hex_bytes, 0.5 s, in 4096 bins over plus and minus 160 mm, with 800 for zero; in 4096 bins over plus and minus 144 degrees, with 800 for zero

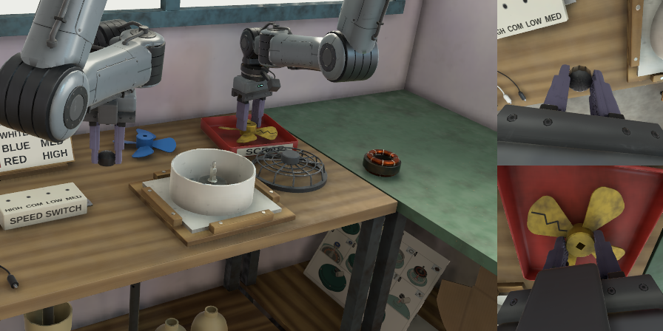R 71 650 1624, 1 100 0, 74 0 68, 39. L -198 543 1136, 0 100 0, 98 0 18, 30. Base. Camera 696, 5 43 90, 99 -11 0

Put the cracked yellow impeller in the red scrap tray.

807807873803805800B1E800800800800800800FDF800800800
